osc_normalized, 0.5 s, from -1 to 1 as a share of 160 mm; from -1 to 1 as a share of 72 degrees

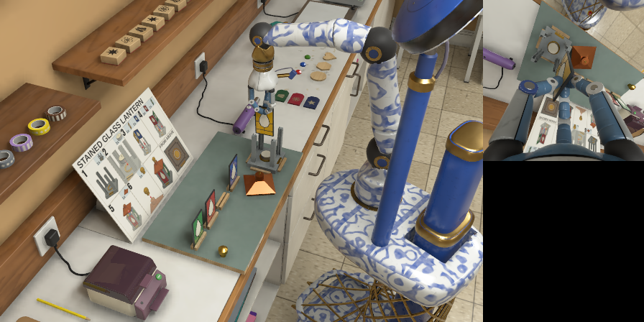R 423 142 263, -5 -2 -100, -40 92 0, 0, tips 0 -9 145, 5 4 145, -4 4 145. Base. Camera -512 1144 1230, 54 -53 -65, -69 -72 0

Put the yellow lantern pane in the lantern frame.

[0.007, 0.007, -0.065, 0.015, 0.005, -0.013, 0.28, 0.000, 0.000, 0.000, 0.000, 0.000, 0.000, 0.000, 0.000, 0.000, 0.000, 0.000, 0.000]
